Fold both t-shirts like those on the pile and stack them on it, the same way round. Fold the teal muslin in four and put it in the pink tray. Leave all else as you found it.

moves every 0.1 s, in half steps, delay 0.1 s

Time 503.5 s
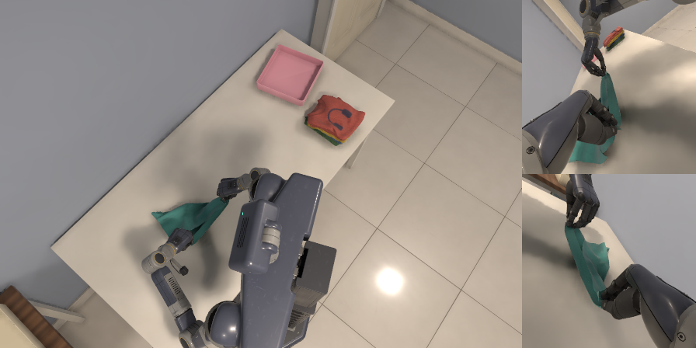C566 R471913408482598499402482493000t514536625i521550625m504549626r487547621l472549609e519890343 L436913360511598517449520417000t514464625i522452625m504451626r487453622l473451609e451889268

hold
L502498499
hold
hold
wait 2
R502492499 L502494499
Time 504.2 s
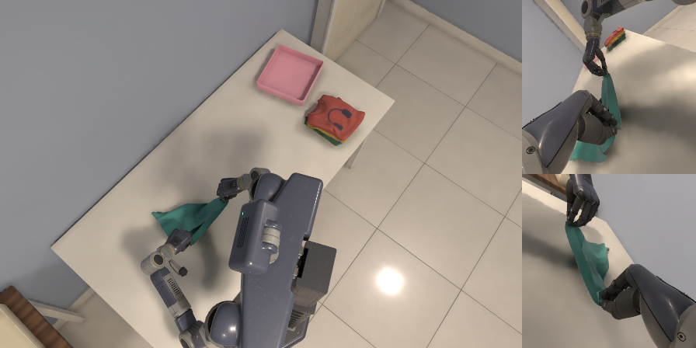C566 R471913408482598499402482493000t514536625i521550625m504549626r487547621l472549609e519890343 L435912359511598517449520417000t514464625i522452625m504451626r487453622l473451609e451889268

R502482499e498484501 L502482499e499484498
R502470499e497466499 L502470499e502468499
R502460499e500458500 L501460497e502458499
R502452499e499460503 L502452499e497458499
R502450499e500462504 L502448499e496458500
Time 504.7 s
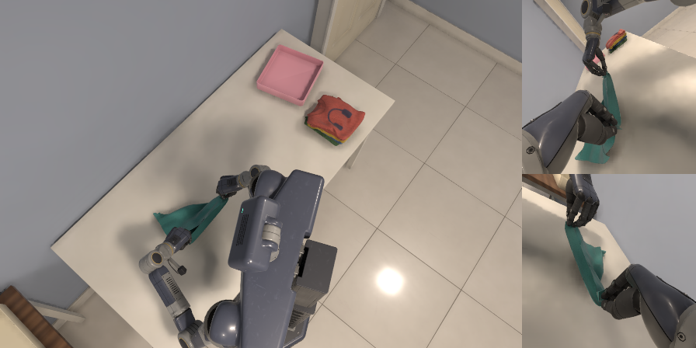C566 R471905408482598499402482493000t514536625i521550625m504549626r487547621l472549609e518884344 L435905359511598517449520416000t514464625i522452625m504451626r487453622l473451609e451883268

R502456499e499462503 L502454499e497460499
R502458499e501462502 L502458499e500460500
R503458501e501460502 L502460499e500460500
R503458501e500460500 L502458499e500458500
R502460499e500458500 L502458499e499458498
